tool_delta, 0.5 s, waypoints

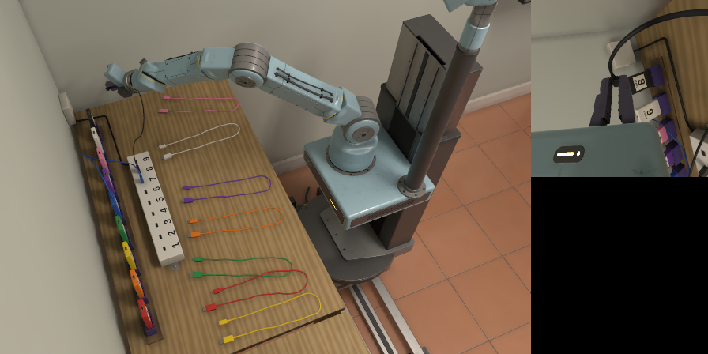R -478 1122 1187, -81 50 32, 54 84 7, 11. Base. Camera 1303, 0 80 60, 100 0 0

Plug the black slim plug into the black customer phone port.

R482489510530488404489 B500500500
